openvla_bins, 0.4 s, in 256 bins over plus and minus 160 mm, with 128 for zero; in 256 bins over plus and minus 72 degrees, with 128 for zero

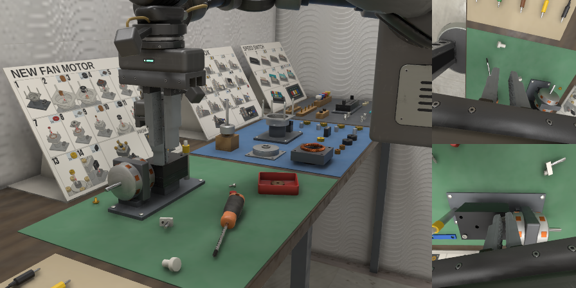R -109 27 861, 1 96 27, -28 26 -92, 7. L -72 -8 601, 1 96 26, -85 -13 51, 18. Base. Camera 345, -1 -96 -26

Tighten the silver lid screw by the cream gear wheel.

128 128 128 127 117 125 52 128 128 128 128 128 128 41 128 128 128
